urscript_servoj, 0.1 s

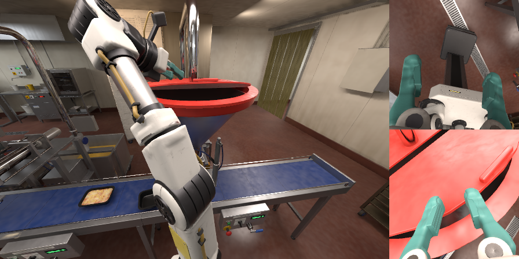R joints -13 1 -18 43 113 -106 39, 291 -367 1735, 1 -89 -46, -99 -6 10, 24. L joints 41 37 79 59 142 -109 -159, 486 179 1447, 0 0 -100, 0 -100 0, 72. Torso joints 853. Camera -3 -72 1781, 52 -70 -49, -80 -60 0
servoj([-0.2332, 0.0119, -0.3204, 0.7438, 1.9791, -1.8487, 0.6810]) # right
rq_move(169) # right
servoj([0.7178, 0.6427, 1.3838, 1.0233, 2.4708, -1.8996, -2.7708]) # left
rq_move(0) # left
set_torso([0.853])

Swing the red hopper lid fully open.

servoj([-0.3124, -0.1173, -0.2401, 1.0088, 1.9604, -1.8254, 0.7936]) # right
servoj([0.7146, 0.6443, 1.3823, 1.0208, 2.4691, -1.8993, -2.7708]) # left
